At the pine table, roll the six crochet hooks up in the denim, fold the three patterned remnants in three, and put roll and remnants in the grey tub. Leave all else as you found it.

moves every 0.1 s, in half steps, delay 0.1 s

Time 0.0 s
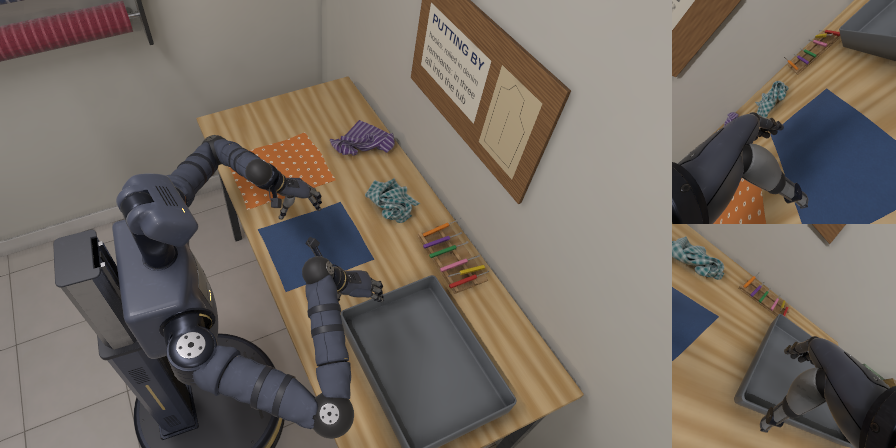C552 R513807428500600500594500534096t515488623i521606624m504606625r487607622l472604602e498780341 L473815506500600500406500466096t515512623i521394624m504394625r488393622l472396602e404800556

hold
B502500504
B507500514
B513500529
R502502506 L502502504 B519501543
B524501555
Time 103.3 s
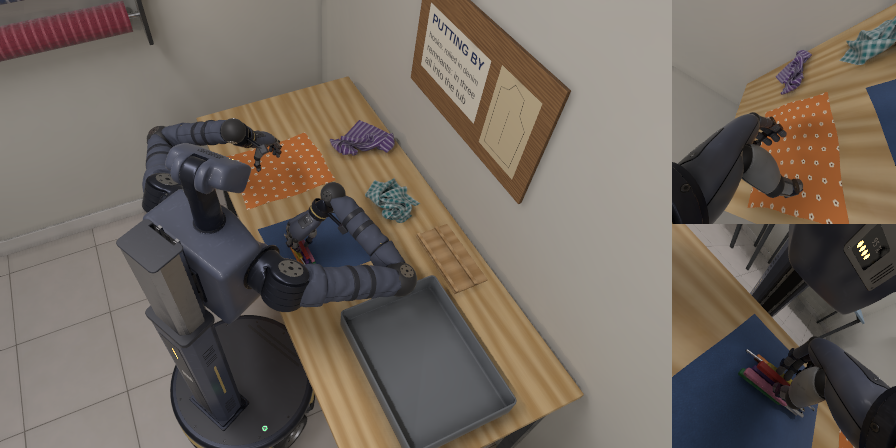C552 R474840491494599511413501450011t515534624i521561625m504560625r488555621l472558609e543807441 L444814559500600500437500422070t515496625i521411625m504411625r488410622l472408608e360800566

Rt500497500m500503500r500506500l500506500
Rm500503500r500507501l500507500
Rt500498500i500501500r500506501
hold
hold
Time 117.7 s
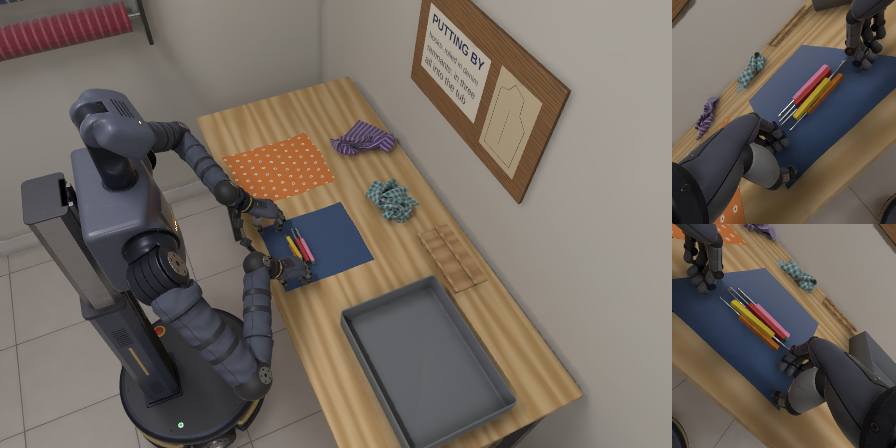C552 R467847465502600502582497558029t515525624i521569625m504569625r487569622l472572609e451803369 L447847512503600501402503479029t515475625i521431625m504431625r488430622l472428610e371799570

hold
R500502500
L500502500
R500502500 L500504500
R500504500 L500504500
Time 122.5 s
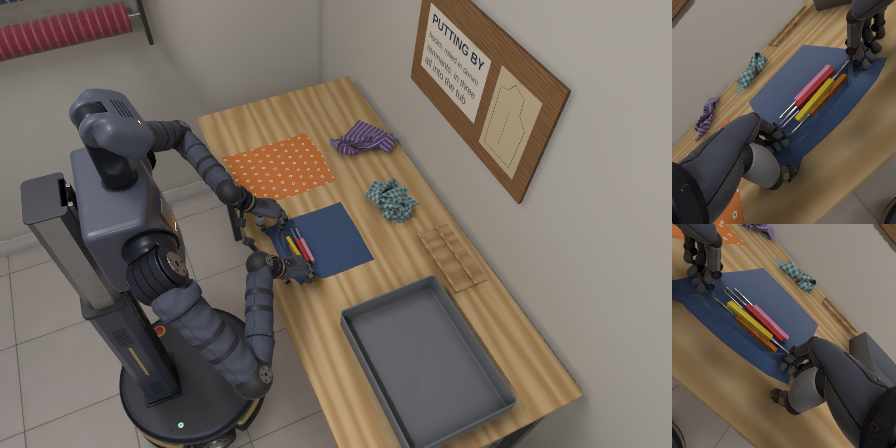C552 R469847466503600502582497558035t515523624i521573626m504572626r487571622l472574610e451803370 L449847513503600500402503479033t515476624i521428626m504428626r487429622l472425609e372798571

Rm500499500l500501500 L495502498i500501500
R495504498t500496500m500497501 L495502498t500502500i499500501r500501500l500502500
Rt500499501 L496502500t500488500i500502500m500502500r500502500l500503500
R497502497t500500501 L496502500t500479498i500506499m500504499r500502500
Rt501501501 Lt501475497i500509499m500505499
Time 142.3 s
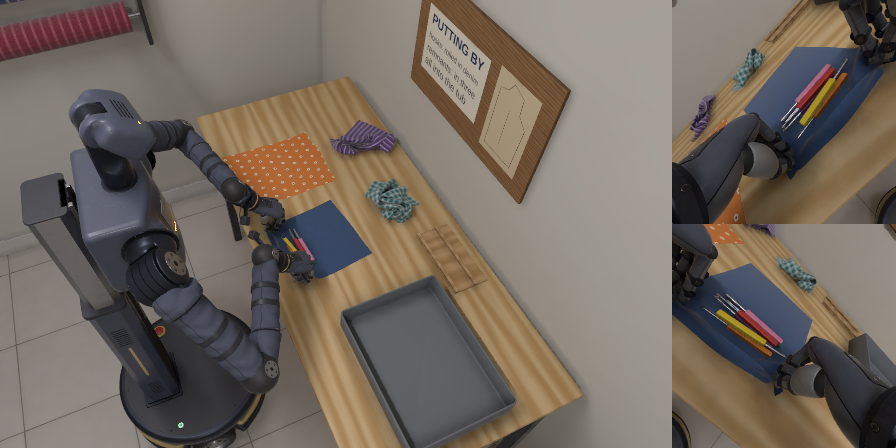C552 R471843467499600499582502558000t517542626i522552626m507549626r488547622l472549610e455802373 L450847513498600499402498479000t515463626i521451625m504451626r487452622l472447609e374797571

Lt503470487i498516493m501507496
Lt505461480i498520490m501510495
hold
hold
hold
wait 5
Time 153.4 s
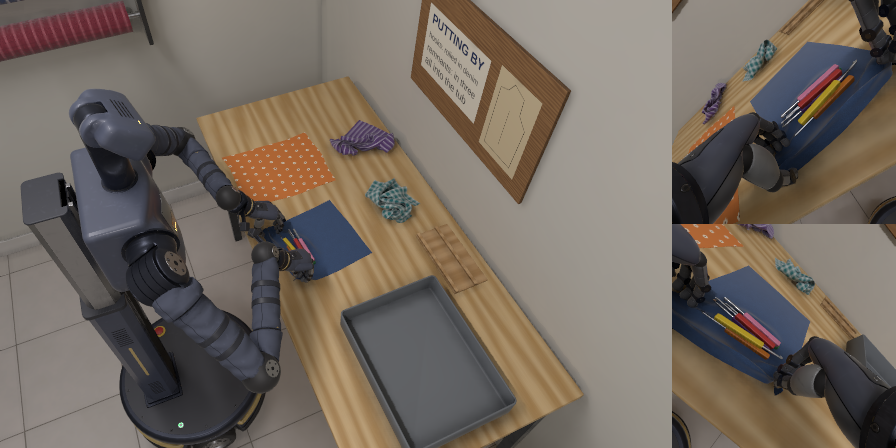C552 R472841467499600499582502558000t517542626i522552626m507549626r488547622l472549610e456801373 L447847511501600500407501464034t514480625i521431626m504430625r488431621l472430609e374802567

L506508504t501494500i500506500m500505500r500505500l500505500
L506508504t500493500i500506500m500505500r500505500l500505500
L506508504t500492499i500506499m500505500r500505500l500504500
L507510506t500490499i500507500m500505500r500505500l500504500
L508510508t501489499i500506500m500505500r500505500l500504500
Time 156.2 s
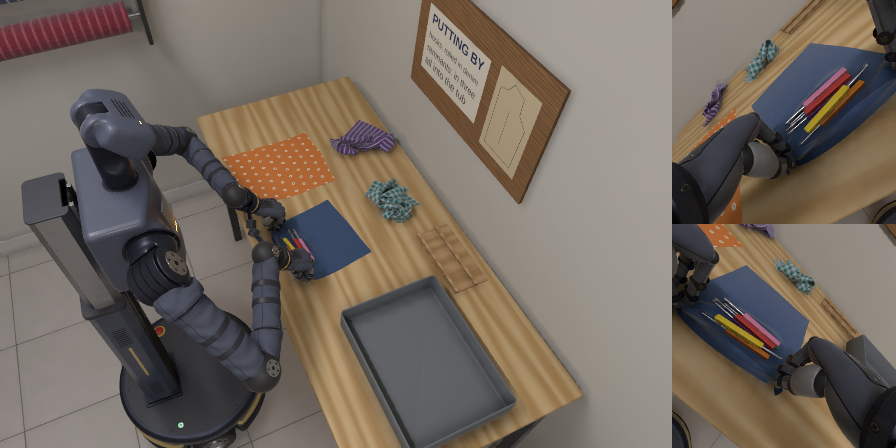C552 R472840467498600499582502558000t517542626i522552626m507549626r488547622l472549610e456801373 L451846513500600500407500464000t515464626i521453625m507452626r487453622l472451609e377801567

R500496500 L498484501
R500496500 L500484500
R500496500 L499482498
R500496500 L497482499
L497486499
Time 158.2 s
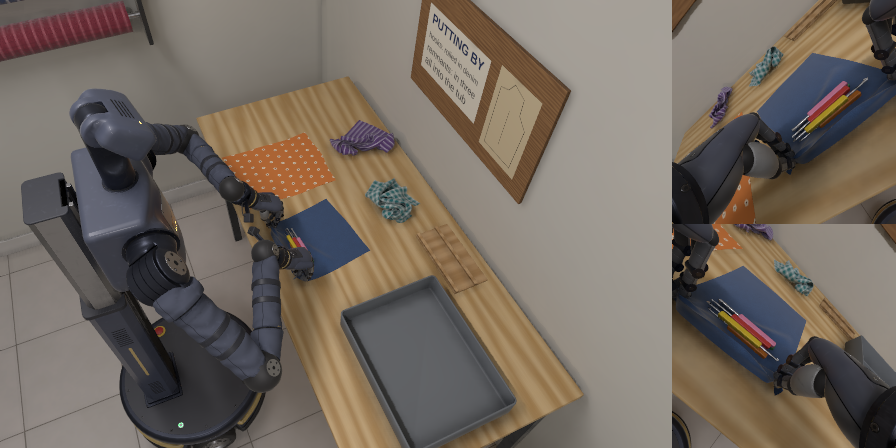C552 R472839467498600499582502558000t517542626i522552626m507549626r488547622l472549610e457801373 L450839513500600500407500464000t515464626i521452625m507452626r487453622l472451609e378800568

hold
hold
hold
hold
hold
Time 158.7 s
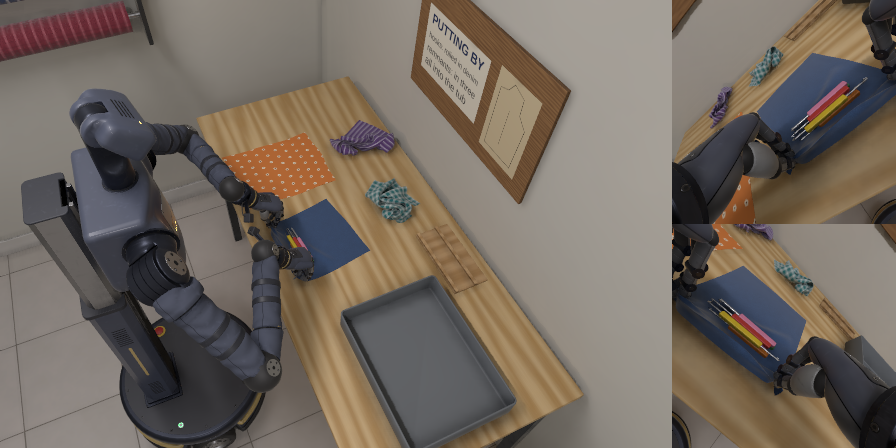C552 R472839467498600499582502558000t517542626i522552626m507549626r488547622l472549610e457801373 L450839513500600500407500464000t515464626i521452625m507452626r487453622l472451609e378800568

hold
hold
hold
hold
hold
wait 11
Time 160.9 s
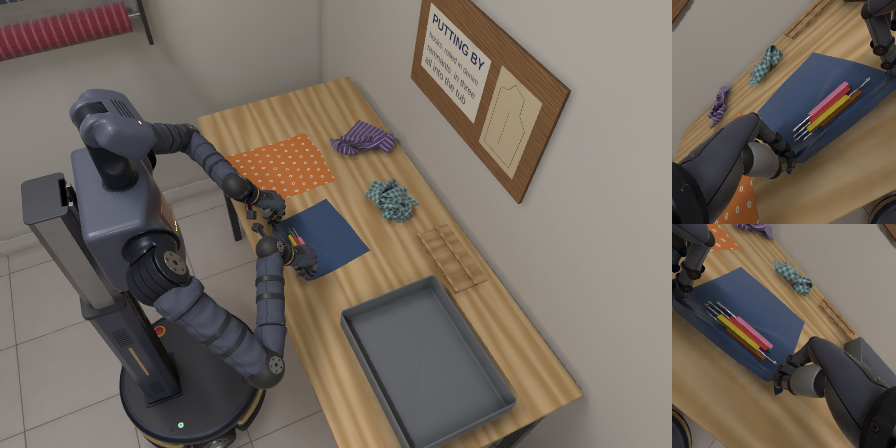C552 R474836468496600497582504558000t517542626i522552626m507549626r488547622l472549610e459800375 L452837514497600499407497464000t515464626i521452625m507452626r487453622l472451609e380799568

R522492510496500506500 L513496510497498508500e515488505
R522498510494500507500 L513500510497500508500
R522500512494498507500 L515502511498500510500
R523500514494498507500 L517502510496498510500
R523502514495500509500 L520500511495498509500
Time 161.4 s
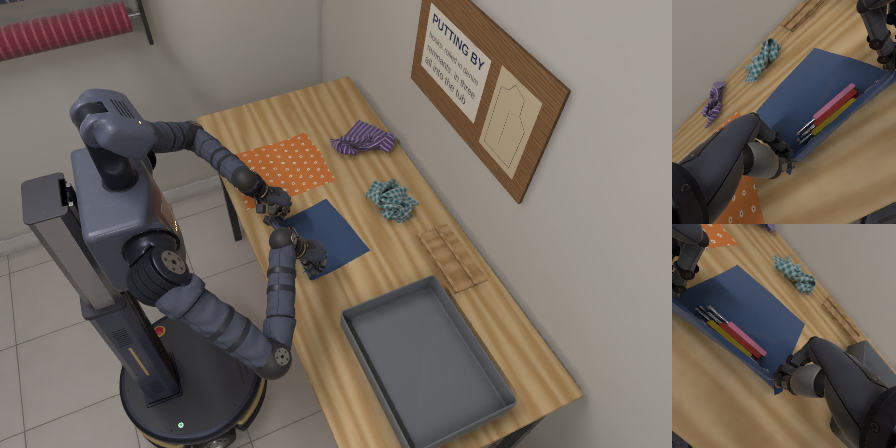C552 R480835471490599493580512558000t517542626i522552626m507549626r488547622l472549610e463798380 L455837516489599496408488463000t515464626i521452625m507452626r487453622l472451609e383797569

R522502512495500509500 L517500510497500508500
R521502513494500507500 L517502510498500510500
R519504514494500507500 L517504510497498508500
R518508512494498507500 L515506509497498508500
R518510512496498506500 L512510508497500508500
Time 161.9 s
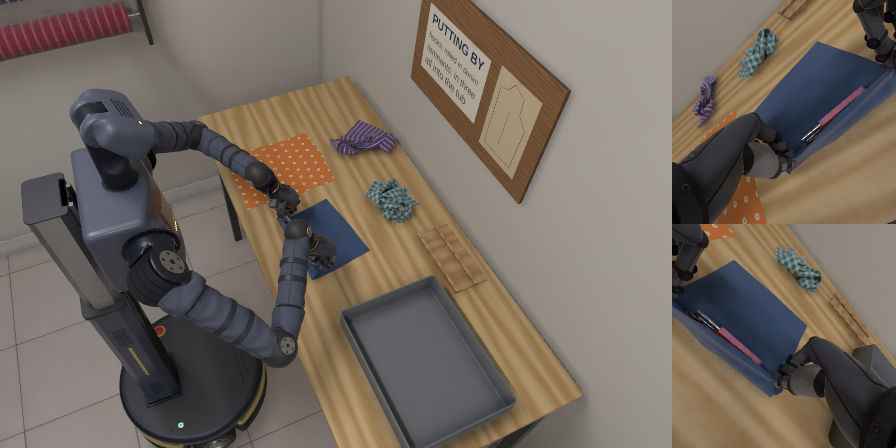C552 R486836475483598487579521558000t517542626i522552626m507549626r488547622l472549610e466797387 L460837519481598492410479462000t515464626i521452625m507452626r487453622l472451609e387796568

R517516510496500506500 L512512508497500508500
R517516510496500506500 L512514508496500506500
R514514507496500506500 L511512506498500505500
R509512505497500503500 L508508503498498505500
R503506503 L503504503
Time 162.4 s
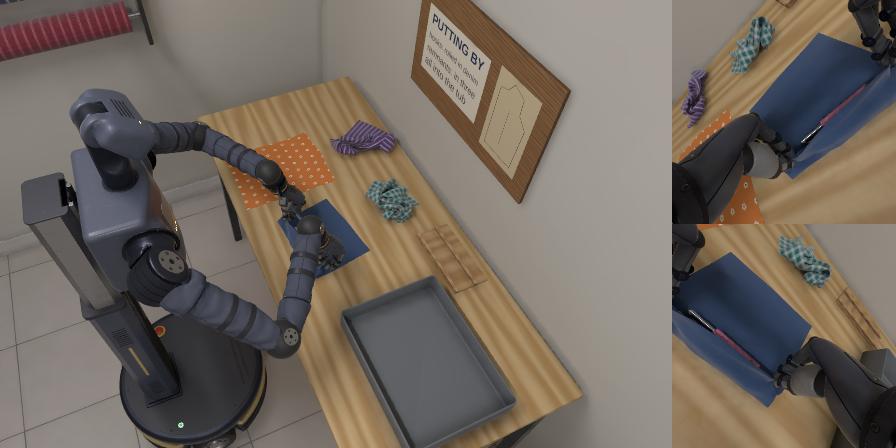C552 R490840477477596483577529557000t517542626i522553626m508549626r488547622l472549610e467796392 L463840520474596489412472463000t515464626i521452625m507452626r487453622l472451609e390796567

hold
R500500500
L499500498
hold
hold
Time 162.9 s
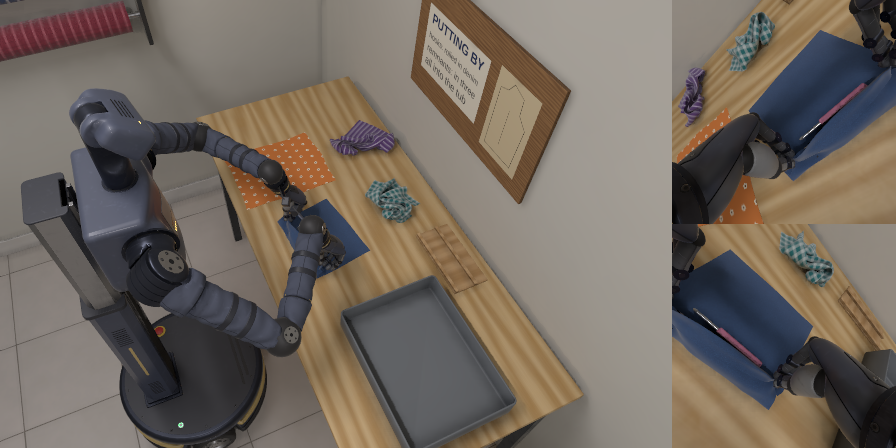C552 R491840478477596482577529557000t517542626i522553626m508549626r488547622l472549610e467797393 L463841521473595488412470462000t515464626i521452625m507452626r487453622l472451609e390796567

hold
hold
hold
hold
R503498501 L503498503
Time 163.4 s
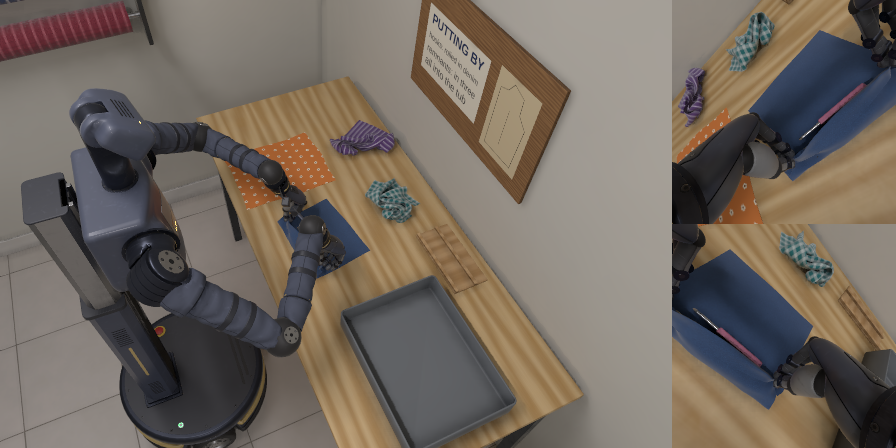C552 R491840478477596482577529557000t517542626i522553626m508549626r488547622l472549610e467797393 L463841521473595488412470462000t515464626i521452625m507452626r487453622l472451609e390796566

R505496502 L506494504
R509494505 L509492505
R510494504 L509494507
R511494506 L510496509
R511496506 L512496508
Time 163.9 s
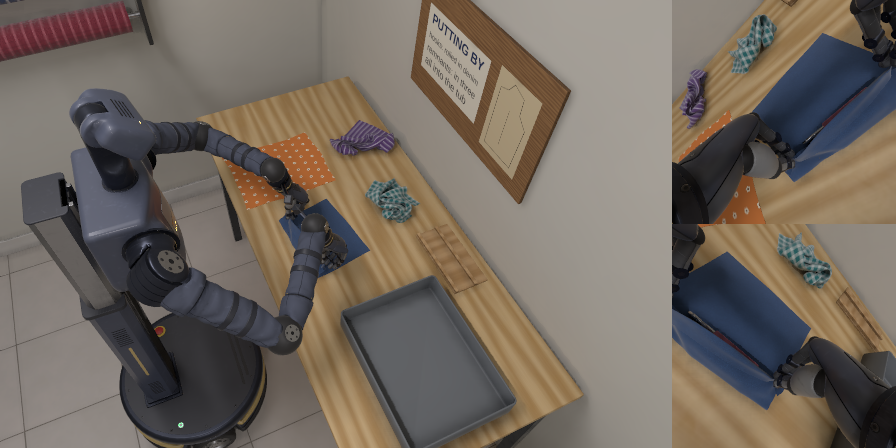C552 R493839478477596482577529557000t517542626i522553626m508549626r488547622l472549610e468796394 L465840522473595488412470463000t515464626i521452625m507452626r487453622l472451609e391795567

R511498506 L513498510
R509500507 L513500510
R509502507 L512500508
R511504506 L512502508
R511506506 L512504508
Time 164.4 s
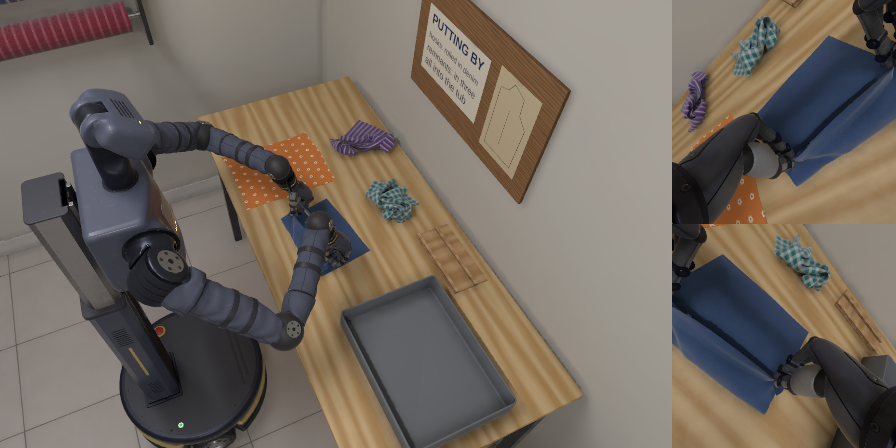C552 R495839480477596482577529557000t517542626i522553626m508549626r488547622l472549610e469795396 L469839524473595488412470462000t515464626i521452625m507452626r487453622l472451609e393794566

R510506504 L511506506
R509506505 L509506505
R506506504 L506506504
hold
hold
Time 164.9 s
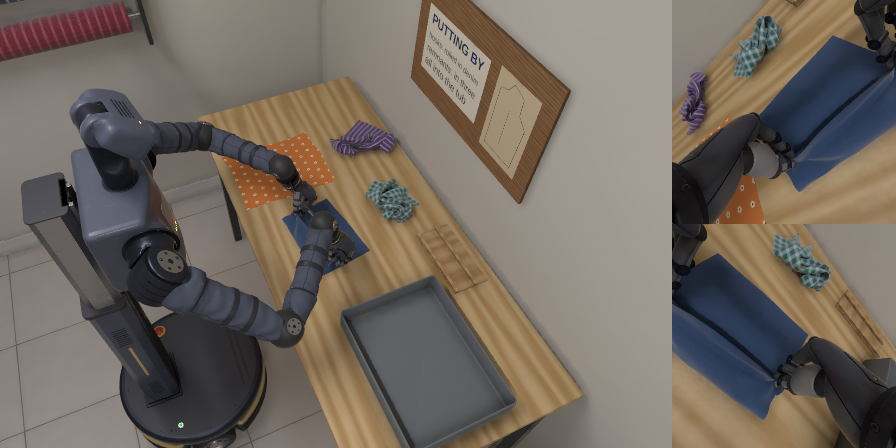C552 R498841482477596482577529557000t517542626i522553626m508549626r488547622l472549610e469795398 L471841526473595488412470462000t515464626i521452625m507452626r487453622l472451609e394794566

hold
L500500500
R501500502 L503500501
R503500503 L505500502
R508500503 L509500505
R509502505 L511502506
R509504505e507492506 L511504506
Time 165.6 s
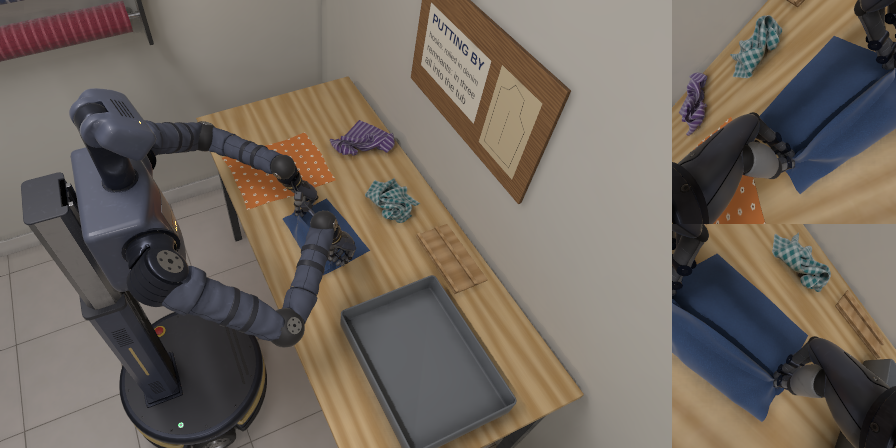C552 R499841482477596482577529557000t517542626i522553626m508549626r488547622l472549610e469795399 L472841527473595488412470462000t515464626i521452625m507452626r487453622l472451609e395794565

R506506504 L509506505
R505506502 L506506504
R503508501 L503508503
R501510502 L501510502
R500514500 L501512502
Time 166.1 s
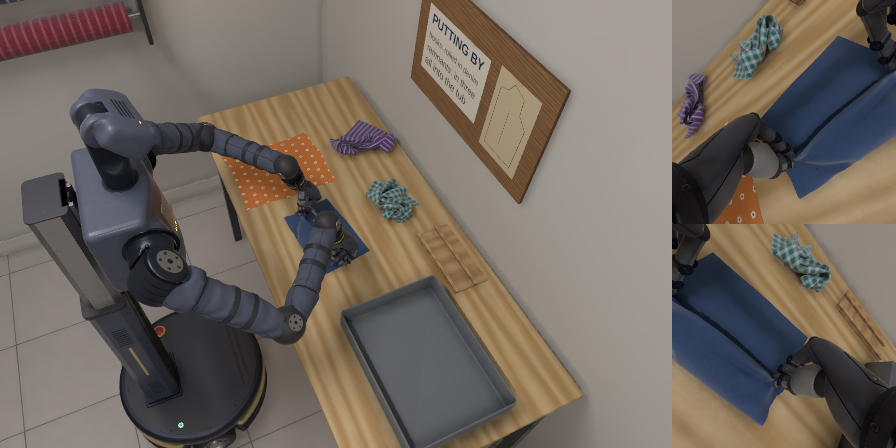C552 R500843483477596482577529557000t517542626i522553626m508549626r488547622l472549610e470794400 L474843528473595488412470462000t515464626i521452625m507452626r487453622l472451609e396794565

R500514500 L503512501
R500510500 L500512500
R500506500 L500508500
hold
hold
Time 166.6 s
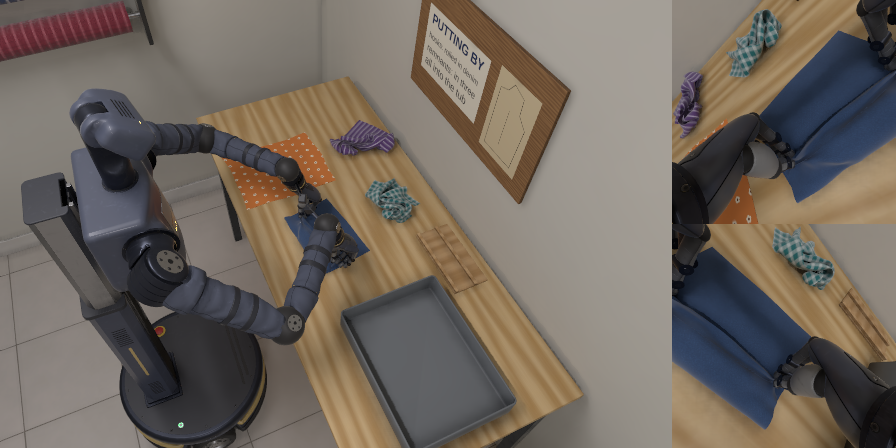C552 R500846483477596482577529557000t517542626i522553626m508549626r488547622l472549610e469795400 L475846528473595488412470462000t515464626i521452625m507452626r487453622l472451609e395795564

hold
hold
hold
R501498502t502535483i497480491m497490494r499503500l499502500 L501498502t504463483i498515493m498509495r500498500l499498501
R503498503t500512494i499497498m497504499r499511501l497511501 L503498503t502484493i499498500m498495499r500492500l497489502
R505498502t499483500i499517500m498518501r499521501l499522501 L503498503t501510499i500478502m499479500r499472502l499477501
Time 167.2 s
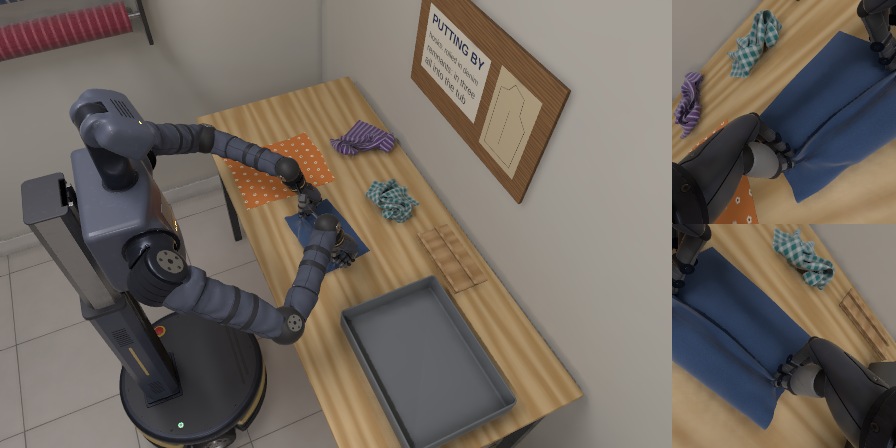C552 R501845483477596482577529557000t516543625i522554627m503550625r487551622l471553610e469795401 L475845528473595488412470462000t514463625i520450625m504451625r487450622l471447610e396795564

R505498502t500475499i499522499m500523500r500522500l501523500 L505498502t501521499i500475500m500476500r499473500l501476499
R506498504t500471499i499522498m501518499r501515499 L506498504t500526500i500478499m500482499r501481499l502484499
R506498504t500485499i500511499m500513499r501510499l502508499 L506498504t500513500i500488499m500488500l501491499e506492504
R506498504m500506500r501507499l501505499 L506498504m500494500l501496499
R508498503t500500501 L509496505
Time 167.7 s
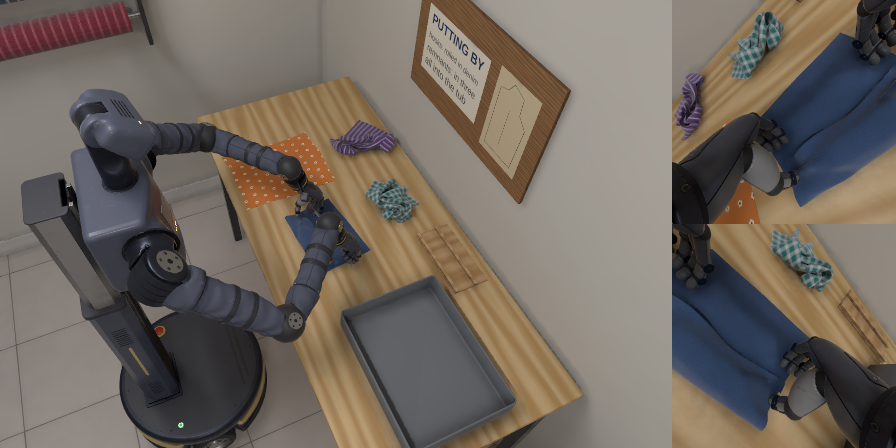C552 R502845484477596482577529557045t515516624i521577625m504575625r487575622l472577610e470795402 L476845529473595488412470462045t515484624i521424625m504425625r488423622l472422610e396794564

R509496507r500502500 L510496504
R512496508t500501500 L511498506
R514498507 L512498508
R515498509 L515496509i500501500
R515496509 L516496508
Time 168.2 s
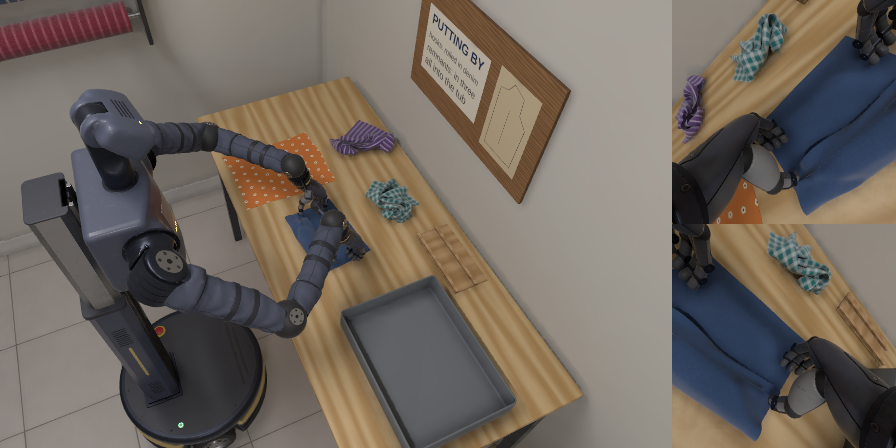C552 R505844486477596482577529557045t515517624i521577625m504576625r488578622l473579609e470794404 L479844531473595488412470462046t515484625i521423625m504423625r488423622l473421609e398793564

R515494509i500499500 L515496509
R514492507 L513492510
R512486508 L512486508
R509478505 L508478503
R503470503 L505470502
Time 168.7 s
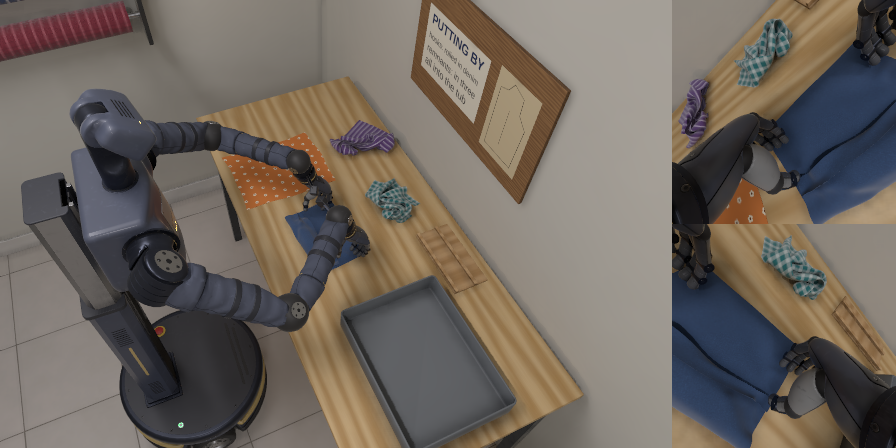C552 R509842488477596482577529557045t515517624i521577625m504576625r488578622l473579609e472792408 L483842533473595488412470463045t515484625i521423625m504423625r488423622l473421609e401792564

R500464500 L500464500
R497462497 L497462499
R494468496 L494468496
R494476496 L494476496
R497486497 L495486498
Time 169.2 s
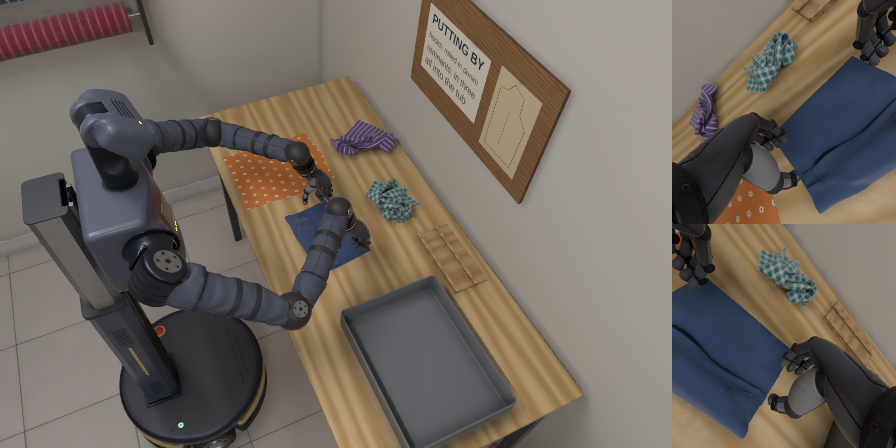C552 R508833488477596483577529557045t515517624i521576625m504576625r488578622l473579609e473789407 L483833533473596488412470462045t515484625i521423625m504423625r488423622l473421609e402789565

hold
hold
hold
R488500503502500499500t500492500i500509500m500509500r500508500l500508500 L494498507501500497500t500508500i500491500m500492500r500492500l500491500
R474498506503502497500t500483500i500517500m500517500r500516500l500516498 L488494514t500512500i500487500m500487500r500488500l500487500
R463498509504504494500t500482500i500518500m500518500r500517500l500516496 L480490524502498495500
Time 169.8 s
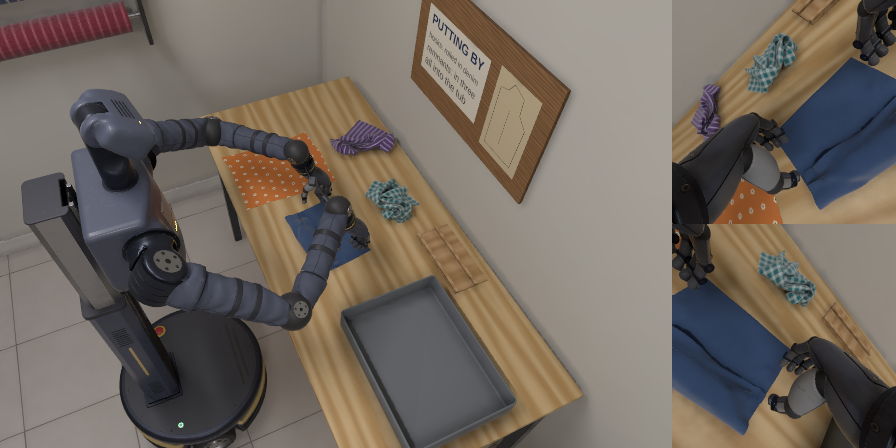C552 R507832488477596483577528557054t515513624i521582625m504582625r488583622l472585609e473790406 L482832534474596489412471462054t515488625i521418626m504419625r488418622l472415609e400788567

R456498510505504491500r500511500 L475488528503498492500m500495500
R454498510507504491500 L476488530503498492500
R457500511507504491500 L476488525503498492500
R461500510507504491500t500499500e493510494 L477490523503498492500
R463500511507504491500 L479490522503498492500
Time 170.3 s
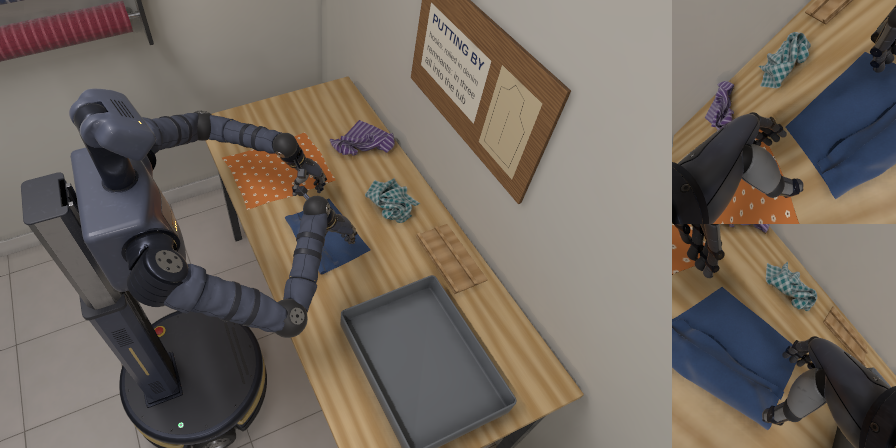C552 R497831491484598489581519555084t515497624i521596625m504596625r488597622l473595607e471794404 L476829540480598491411478460070t515496625i521411625m504411625r488411622l472408608e392788572

R470500511505504491500 L477492518503498492500e469490519
R472500512505504491500 L478494514503498492500
R474504511505504491500 L480494510504498494500
R476510510506504493500 L482494508504498494500
R480516510504502494500 L480496504504498494500
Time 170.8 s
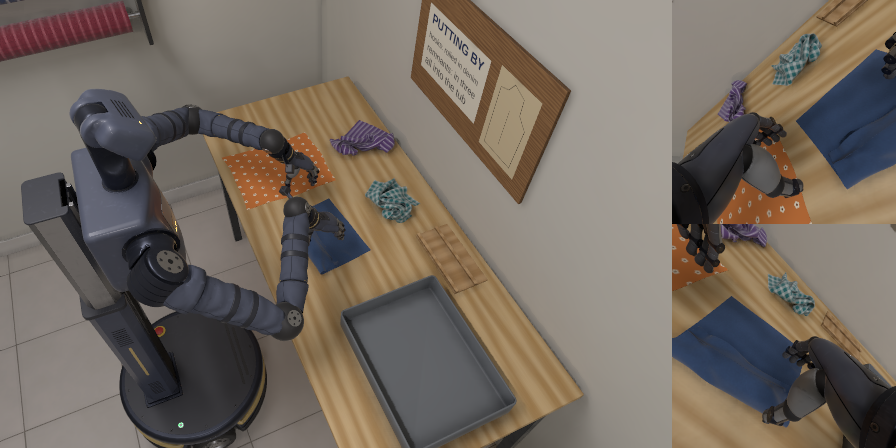C552 R489832494492600495584509553085t515497624i521596625m504596625r488597622l473595607e468797404 L471827545487599494410486458070t515496625i521411625m504411625r488411622l472408608e384786576

R483520511504502494500 L480496504503498492500
R484524509504502494500 L483496505503498492500
R488524507504502494500 L484498504504498494500
R493524503504502494500 L487498501502500495500
R496524502 L490500502502500495500
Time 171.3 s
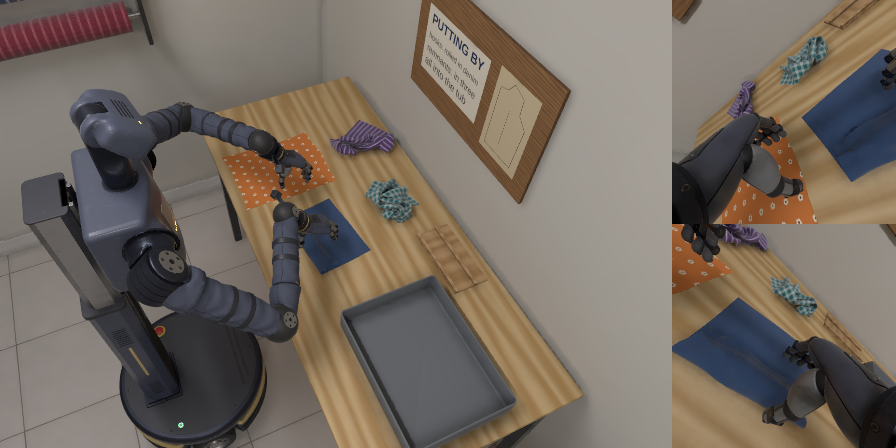C552 R484837497498600499586502551085t515497624i521596625m504596625r488597622l473595607e465801404 L466826546494600497411494456070t515496625i521411625m504411625r488411622l472408608e378786578

R498524501 L493500503
R500522500 L492500501503500497500
R502522499 L494500502502500495500
R499522498 L496500502
R498516501 L496500502501500497500
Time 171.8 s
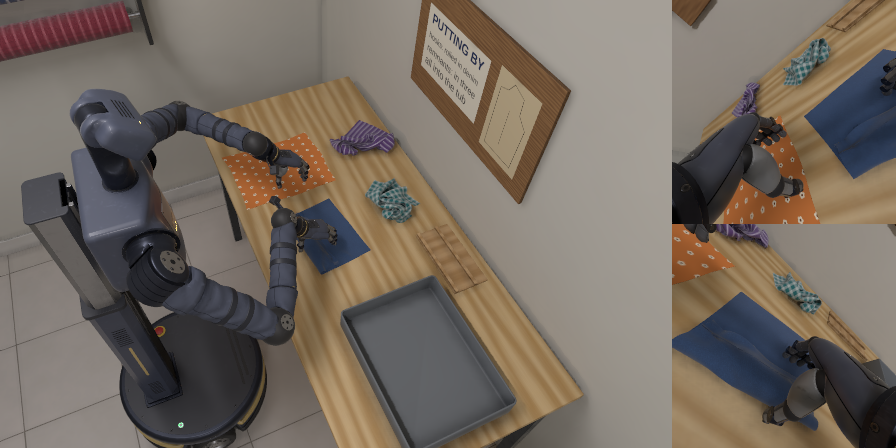C552 R484844497500600500586500551085t515497624i521596625m504596625r488597622l473595607e462804404 L464826547499600499410498456070t515496625i521411625m504411625r488411622l472408608e374785579

R500512500
hold
hold
hold
Rt500505500i500495500m500495500r500496500l499494502
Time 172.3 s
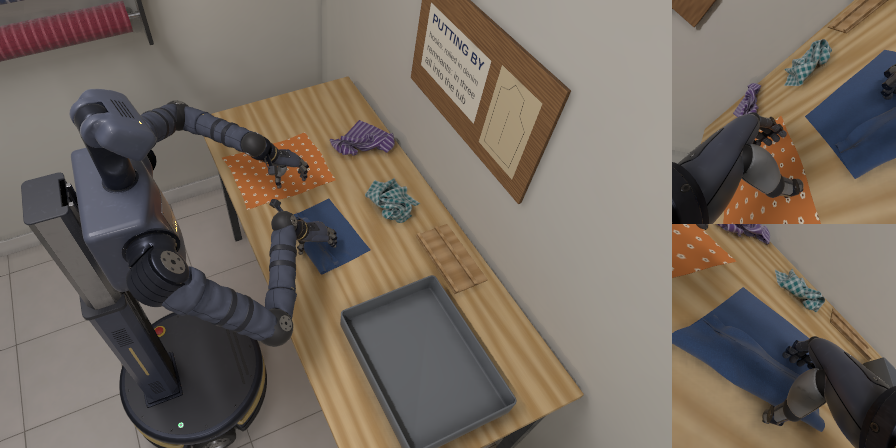C552 R484846497500600500586500551085t515497624i521596625m504596625r488597622l473595607e462804403 L464826547500600500410500456070t515496625i521411625m504411625r488411622l472408608e373785580

R500500500
Rt500505500i500495500m500495500r500496500l499494501
Rt500505500i500495500m500495500r500496500l500499499
Rt500505500i500495500m500495500r500496500l500501499
Rt500505500i500495500m500495500r500496500l499502498
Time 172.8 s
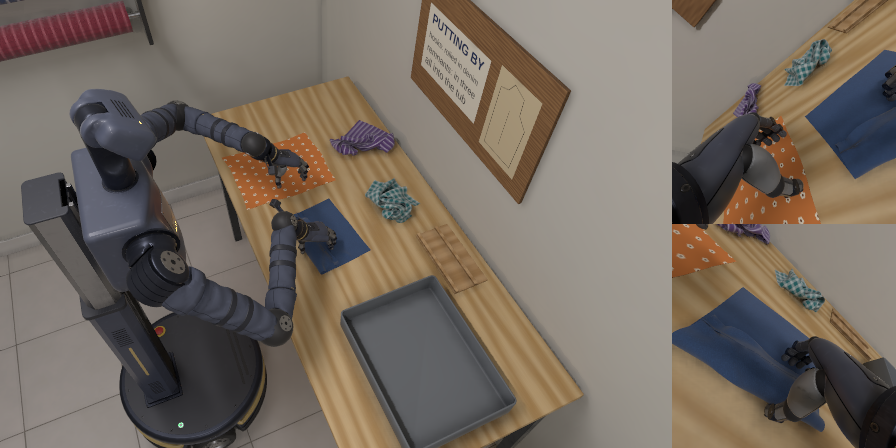C552 R484847497500600500586500551070t515504624i521589625m504589625r488591622l473583611e462804403 L464826547500600500410500456070t515496625i521411625m504411625r488411622l472408608e373785580

Rt500505500i500495500m500495500r500496500
Rt500505500i500495500m500495500r500496500
Rt500505500i500495500m500495500r500495500l500497500
Rt500505500i500495500m500495500r500496500l500494500
Rt500504500i500495500m500495500r500495500
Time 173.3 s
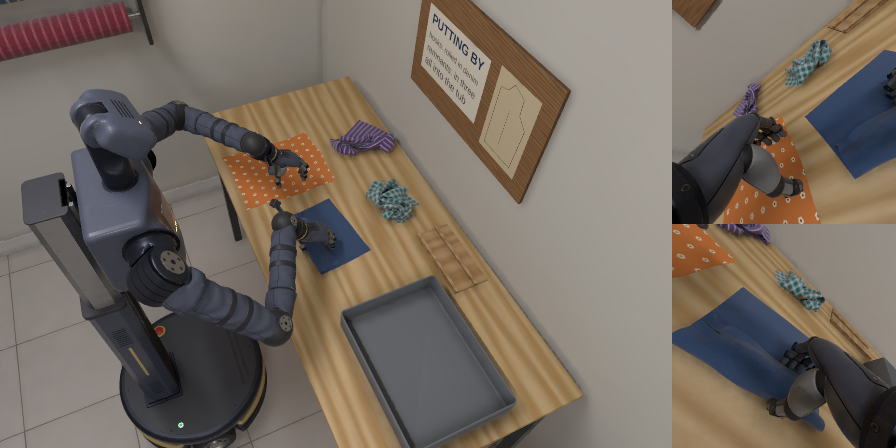C552 R484847497500600500586500551055t515511624i521581625m504581625r488584622l472583609e462804403 L464826547500600500410500456070t515496625i521411625m504411625r488411622l472408608e373785580

Rt500504500i500495500m500495500r500495500l500496500
Rt500504500i500495500m500495500r500495500l500495500
Rt500504500i500495500m500495500r500495500l500495500
Rt500505500i500495500m500495500r500495500l500495500
Ri500495500m500494500r500494500l500495500
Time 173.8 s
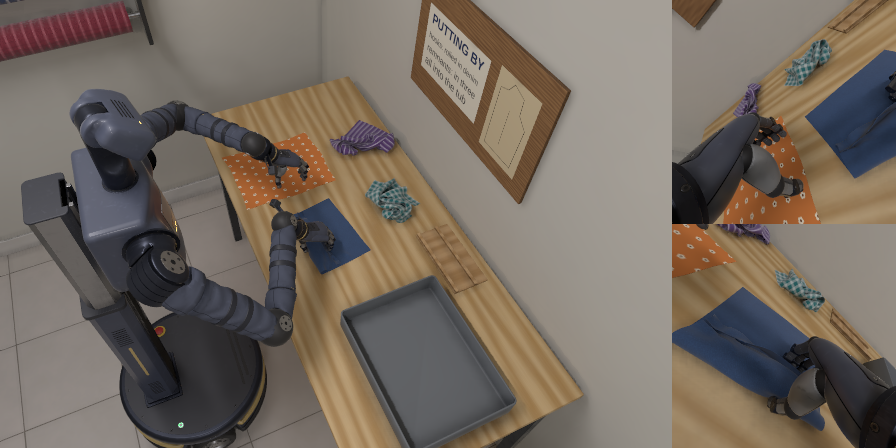C552 R484846497500600500586500551046t515513625i521574626m504575626r488576622l472574609e462804403 L464826547500600500410500456070t515496625i521411625m504411625r488411622l472408608e373785580

Rt500501500i500494500r500494500l500495500
Ri500493500m500493500r500494500l500495500
Ri500493499m500493499r500494500l500495500
Rt500503499i500492499m500493499r500494500l500495500
Rt500503500i500492500m500493499r500494500l500495500
